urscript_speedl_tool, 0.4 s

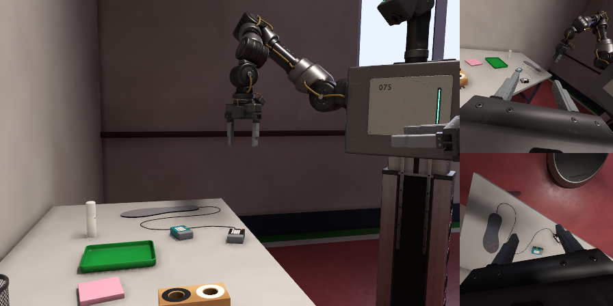R 42 98 1177, 0 100 -2, 85 -1 -53, 76. L 327 45 692, -75 8 65, 63 -18 75, 67. Camera 345, 0 11 99, 100 -1 0

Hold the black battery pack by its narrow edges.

speedl(in_tool([-0.023, -0.006, 0.050, -0.04, -0.29, -1.21]), a=5) # right
rq_move(79) # right
speedl(in_tool([-0.015, -0.005, 0.043, 0.14, -0.09, -0.09]), a=5) # left
rq_move(209) # left
